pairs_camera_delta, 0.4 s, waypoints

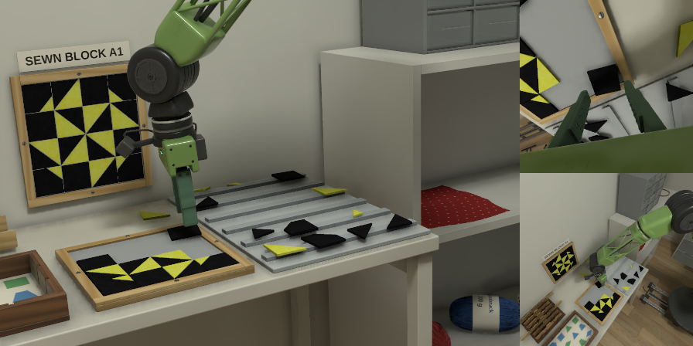R -118 70 1274, 12 94 31, -26 -27 93, 57. Base. Camera 442, -5 -96 -27

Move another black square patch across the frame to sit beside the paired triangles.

position x=+2 y=+22 z=+6 rotation rx=-0.2 ry=+0.6 rz=-0.3 | base forward=+0 left=+0 turn_left=+0.0
